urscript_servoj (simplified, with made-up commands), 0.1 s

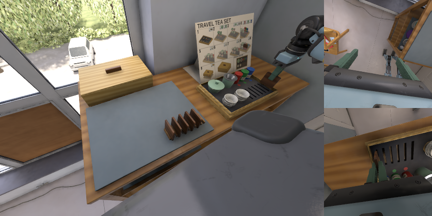R joints 115 94 -81 67 -92 94 -23, 339 -750 93, -1 -1 -100, 6 100 -1, 5. L joints 9 126 37 101 125 -94 30, 445 380 293, 0 0 -100, 0 -100 0, 110. Torso joints 366. Base. Head -30 51. Camera 195 -38 442, 55 -32 -78, -50 -87 0
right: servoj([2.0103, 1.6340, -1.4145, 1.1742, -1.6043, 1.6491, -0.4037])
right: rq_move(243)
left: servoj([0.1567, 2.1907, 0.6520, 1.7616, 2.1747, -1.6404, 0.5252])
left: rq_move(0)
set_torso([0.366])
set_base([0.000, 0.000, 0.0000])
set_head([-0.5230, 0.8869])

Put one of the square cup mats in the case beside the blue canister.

right: servoj([1.9971, 1.6258, -1.4244, 1.1644, -1.5959, 1.6281, -0.4049])
right: rq_move(255)
set_base([0.000, 0.000, -0.0001])
